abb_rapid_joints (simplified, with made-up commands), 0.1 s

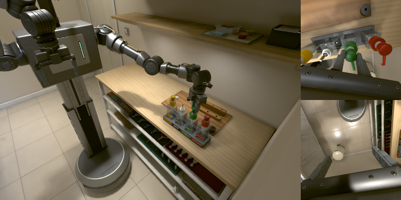R joints 153 13 -121 124 -42 43 -158, 373 -103 510, 0 0 -100, 0 100 0, 110. L joints 63 18 17 33 -47 -99 -91, 687 448 217, 0 0 -100, 91 -42 0, 29. Torso joints 930. Base. Camera 1038 -196 819, -60 51 -61, 66 75 -2
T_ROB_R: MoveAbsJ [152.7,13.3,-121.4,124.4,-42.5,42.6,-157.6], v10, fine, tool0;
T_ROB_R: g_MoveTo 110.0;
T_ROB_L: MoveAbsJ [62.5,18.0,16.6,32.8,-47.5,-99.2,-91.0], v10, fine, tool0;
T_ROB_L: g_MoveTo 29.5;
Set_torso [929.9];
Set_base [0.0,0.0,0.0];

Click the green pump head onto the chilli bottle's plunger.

T_ROB_R: MoveAbsJ [152.7,13.2,-121.5,124.3,-42.5,42.6,-157.6], v10, fine, tool0;
T_ROB_L: MoveAbsJ [62.5,18.1,15.9,32.2,-46.9,-98.3,-91.4], v30, fine, tool0;
T_ROB_L: g_MoveTo 19.9;
Set_base [-0.1,0.0,0.0];
